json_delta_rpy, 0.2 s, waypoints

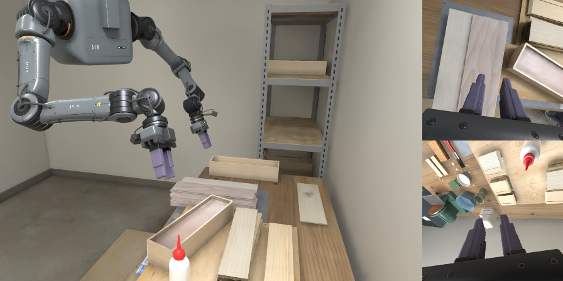R 602 -310 423, 48 -34 -81, -3 91 -41, 27. L 366 304 296, 41 2 -91, 27 -96 10, 27. Base. Camera 1068 -878 731, -48 83 -29, 86 50 1

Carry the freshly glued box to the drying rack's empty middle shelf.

{"right": {"position": {"x": -1.4, "y": 22.3, "z": -10.0}, "rotation": {"roll": -13.2, "pitch": 5.0, "yaw": 19.3}}, "left": {"position": {"x": 7.5, "y": -13.0, "z": -5.0}, "rotation": {"roll": 1.1, "pitch": -4.5, "yaw": -2.5}}, "base": {"forward": 0.1, "left": -0.5, "turn_left": 0.0}}
